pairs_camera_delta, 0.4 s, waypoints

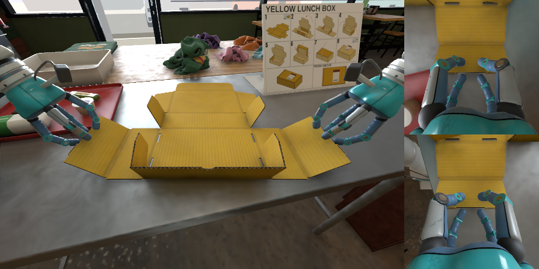R 284 -6 351, -44 67 60, 64 -24 73, 35, tips 0 -24 123, 24 0 124, 0 24 123, -24 0 123. L -265 -4 351, 43 67 60, 63 25 -73, 35, tips 0 24 124, 25 0 124, 0 -24 123, -24 0 123. Base. Head 0 42. Camera 291, 0 -74 -67

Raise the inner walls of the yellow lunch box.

R: position x=-30 y=+19 z=+17 rotation rx=+0.1 ry=+0.4 rz=-0.4 grip=-1 thumb thumb_x=+0 thumb_y=+0 thumb_z=-1 index index_x=+0 index_y=+0 index_z=+0 middle middle_x=+0 middle_y=+0 middle_z=+0 ring ring_x=+0 ring_y=+0 ring_z=+0 | L: position x=+30 y=+22 z=+20 rotation rx=-0.2 ry=-0.3 rz=+0.4 grip=-1 thumb thumb_x=+0 thumb_y=+0 thumb_z=+0 index index_x=+0 index_y=+0 index_z=+0 middle middle_x=+0 middle_y=+0 middle_z=+0 ring ring_x=+0 ring_y=+0 ring_z=+0 | base forward=+1 left=+0 turn_left=+0.0
